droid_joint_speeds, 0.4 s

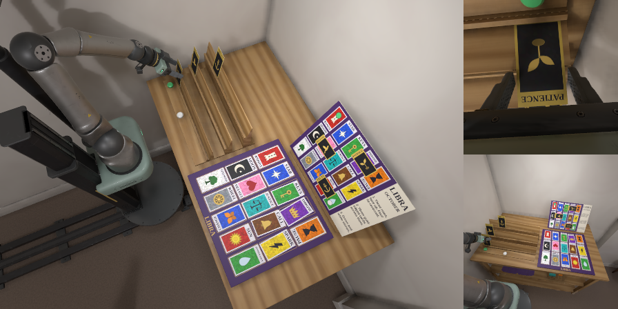R joints 64 -16 106 132 -40 20 83, 408 256 903, 63 -2 -77, 3 100 0, 72. Torso joints 391. Camera 301 -595 1860, 16 35 -92, 91 -41 0

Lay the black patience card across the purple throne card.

[0.03, 0.00, 0.02, 0.00, 0.00, -0.01, 0.00, 0.35, -0.002]
